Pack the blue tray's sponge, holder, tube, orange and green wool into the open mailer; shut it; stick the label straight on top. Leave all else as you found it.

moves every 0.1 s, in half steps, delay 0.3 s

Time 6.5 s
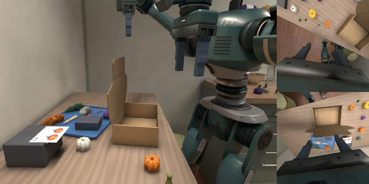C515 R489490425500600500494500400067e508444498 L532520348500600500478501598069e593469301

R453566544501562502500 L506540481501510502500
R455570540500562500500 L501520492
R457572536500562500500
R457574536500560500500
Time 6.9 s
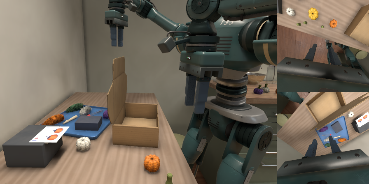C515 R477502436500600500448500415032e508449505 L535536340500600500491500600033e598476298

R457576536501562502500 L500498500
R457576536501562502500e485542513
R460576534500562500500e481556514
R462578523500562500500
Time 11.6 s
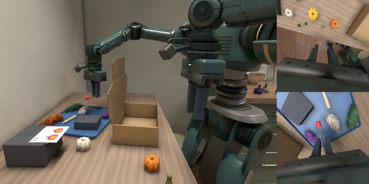C515 R451559446500600500417500555013e495477499 L535538340500600500492500600030e598476298

R524490520
R545482534499498498500e518492556
R561474547500496497500e529498578
R571468557500492500500e540492585
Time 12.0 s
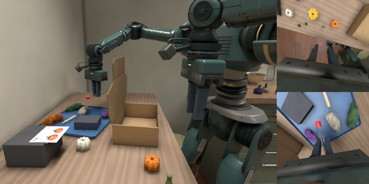C515 R453558448500600500417500555013e497475503 L535538340500600500492500600030e598476298

R575464559500488500500
R578466560500486497500
R578468560500486497500
R580470556500486497500e562522578
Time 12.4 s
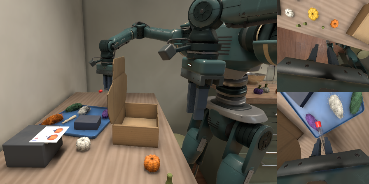C515 R468551460499600500413500550013e505474521 L535538340500600500492500600030e598477298

R581472550502486499500
R584484533502488499500
R585498508500488497500
R577512476500486497500
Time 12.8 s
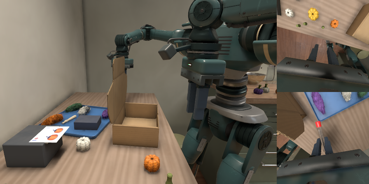C515 R485544472499600500409500540013e519477538 L535538340500600500492500600030e598476298

R565522450502486499500
R550526426500486500500
R537526411499486498500e426472418
R529526404499486498500e423474400
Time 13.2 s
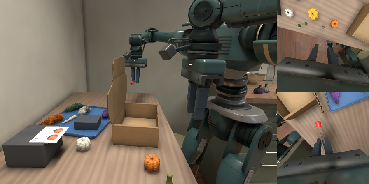C515 R502546468500600501405500531013e520479540 L535538340500600500492500600030e598476298

R528528403498486501500e429484389
R527526401498486501500
R527526404497488500500
R524532411499488498500
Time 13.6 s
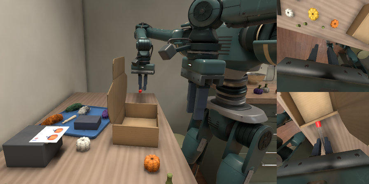C515 R510552448500600501402500520013e503474518 L535538340500600500492500600030e598476298

R521538420500488500500
R518550443498492501500e482524424
R510562466e489532451
R503570488498498501500e493538470
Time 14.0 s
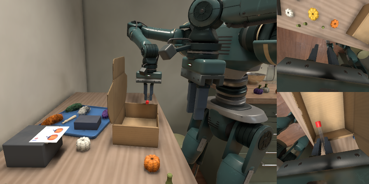C515 R516559428500600501401500511013e494477494 L535538340500600500492500600030e598476298

R500572497
R500562500
R501548502
R500530503
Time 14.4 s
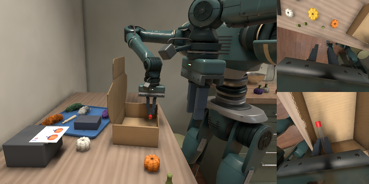C515 R517574423500600500400500509013e493485485 L535538340500600500492500600030e598476298

R498516501
R500506500
R500502500
hold
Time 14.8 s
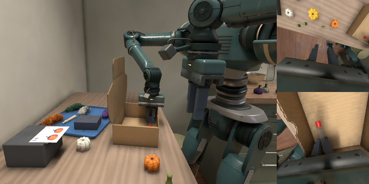C515 R517582424500600500400500509013e492490484 L535538340500600500492500600030e598476298

hold
R500500500500500500510
R500500500500500500509
hold
hold
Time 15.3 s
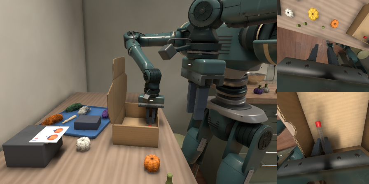C515 R517582424500600500400500509015e492491484 L535538340500600500492500600030e598476298

R500496500
R500482500
R500464500
R500438500
R498414501
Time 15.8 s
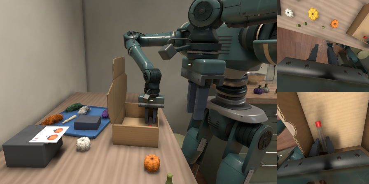C515 R517581424500600500400500509022e492489485 L535538340500600500492500600030e598476298

R495412516502494499500e507440537
R489422535500488497500e514446557
R480440561499480498500e522462585
R472456584500470500500
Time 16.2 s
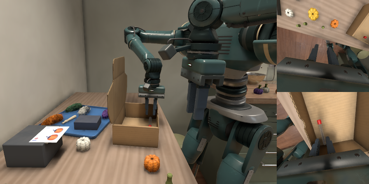C515 R517566424499600500400499508022e493479490 L535538340500600500492500600030e598476298

R470466598500466500500
R470470601500464500500
R469470600503462500500
R465472595503462500500
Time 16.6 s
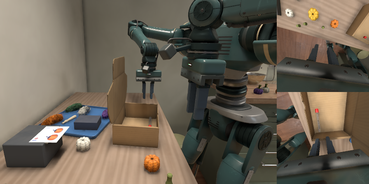C515 R512554440500600499401500490022e501473513 L535538340500600500492500600030e598476298

R453476579502462499500
R436480559502462499500
R414486531501462502500e508496507
R400490509501462502500e482484479
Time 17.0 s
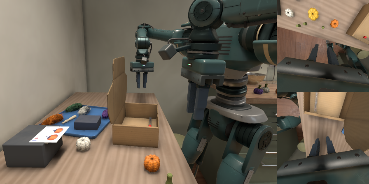C515 R505547461500600499407500462022e516477535 L535538340500600500492500600030e598476298

R393492499503462500500e467482462
R394494493501462502500e463488455
R405498478500462500500e457488445
R421506459500462500500
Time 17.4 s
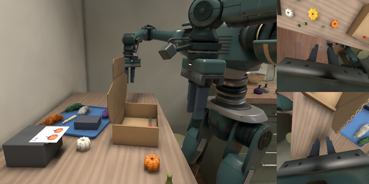C515 R485544466500600500422500437022e514475533 L535538340500600500492500600030e598477298

R439516433500462503500
R458526415500462503500
R467530403501462502500
R469532399500462500500
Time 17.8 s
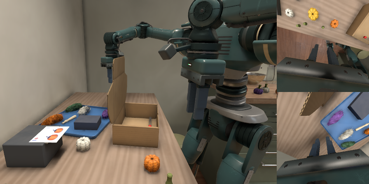C515 R465544459501600500443501418022e504474519 L535538340500600500492500600030e598476298

R470532398498464501500
R470532398498464501500
R471530402500464503500
R475528412500466503500
